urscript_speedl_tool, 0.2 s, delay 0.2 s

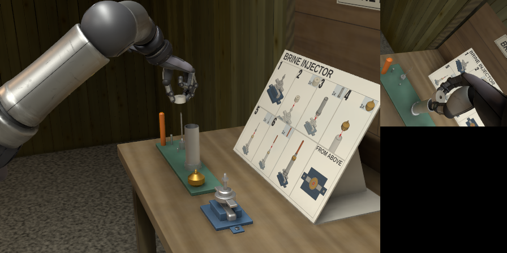R -38 351 1199, 0 100 0, 88 0 47, 21, tips 13 21 104, 20 54 105, 6 55 106, -8 34 49. Base. Camera 541, -1 34 94, 100 4 0

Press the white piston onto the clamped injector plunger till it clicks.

speedl(in_tool([-0.249, -0.033, 0.044, 0.00, 0.00, 0.00]), a=5)
rq_move(236)
set_thumb([0.000, 0.000, 0.000])
set_index([0.000, 0.000, 0.000])
set_middle([0.000, 0.000, 0.000])
set_ring([0.000, 0.005, -0.004])
set_base([0.000, 0.000, 0.00])
